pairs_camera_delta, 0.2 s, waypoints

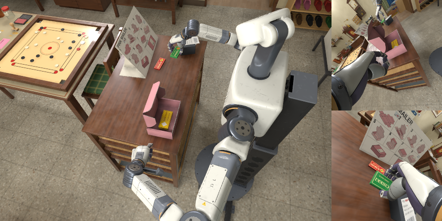R 66 -387 1433, 6 53 85, -92 -30 26, 45, tips 15 15 124, 21 75 125, 4 76 125, -12 75 121, -28 90 109. L -86 225 1049, 10 38 92, -5 92 -38, 0, tips 33 -78 95, 29 -110 122, 5 -40 64, -10 -37 59, -22 -38 54. Base. Camera 1965, -7 -54 -84

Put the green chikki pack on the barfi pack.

R: position x=+4 y=+47 z=-35 rotation rx=-0.3 ry=-0.7 rz=-1.3 grip=-15 thumb thumb_x=+0 thumb_y=+12 thumb_z=-2 index index_x=+0 index_y=-7 index_z=-1 middle middle_x=+0 middle_y=-4 middle_z=-1 ring ring_x=+0 ring_y=-2 ring_z=-1 little little_x=+0 little_y=+0 little_z=+0 | L: position x=+0 y=+0 z=+0 thumb thumb_x=+0 thumb_y=+1 thumb_z=+1 index index_x=+1 index_y=+0 index_z=+0 middle middle_x=+0 middle_y=+0 middle_z=+0 ring ring_x=+0 ring_y=+0 ring_z=+0 little little_x=+0 little_y=+0 little_z=+0 | base forward=+0 left=+0 turn_left=+0.0
